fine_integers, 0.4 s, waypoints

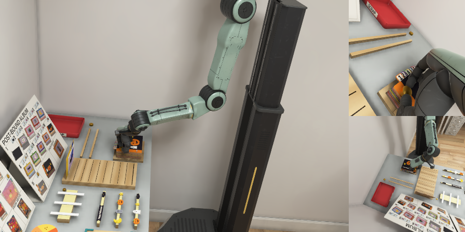R 500 11 50, 2 -3 -100, 39 -92 3, 7, tips 22 37 128, 24 73 130, 8 54 75, -13 51 67. Base. Camera 451 1596 1071, -10 -88 -46, -99 5 12
50036,1128,4952,30486,6223,234,706,2195,3712,12804,2404,7259,13012,829,5396,7542,-1329,5108,6712,0,0,0

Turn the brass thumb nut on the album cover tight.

49907,1353,4934,30898,-3711,-9,0,2289,4154,12688,2491,6729,12797,829,5398,7532,-1327,5111,6704,-4,0,0
